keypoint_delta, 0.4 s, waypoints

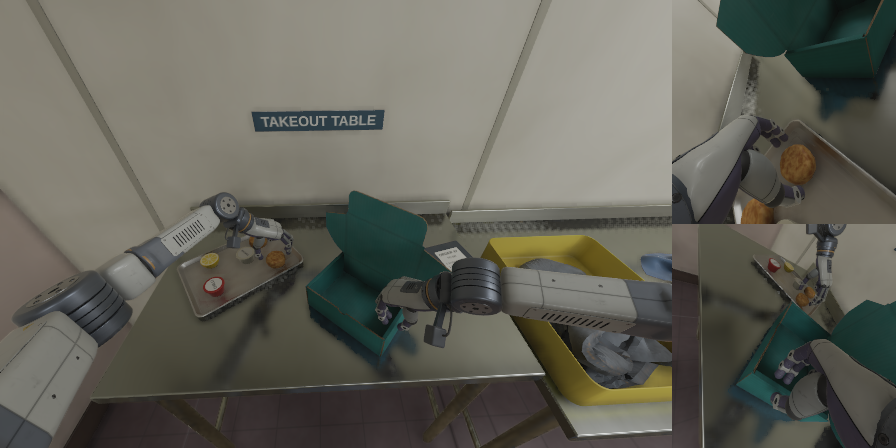R 129 527 302, 1 100 0, -78 0 62, 19, tips 15 30 125, 24 64 125, 6 64 125, -10 40 66, -21 39 60. L -191 569 553, -3 100 8, -93 0 -36, 67, tips 15 -7 125, 24 -89 126, 6 -88 125, -10 -40 65, -21 -39 59. Camera 615, 0 64 77, 100 0 0

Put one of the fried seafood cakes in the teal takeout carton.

R500519499496500504503500498t500502500i500498500m500498500r500500501l500500501 L500521500505500503495500499t500498500i500503500m500504500l500500500
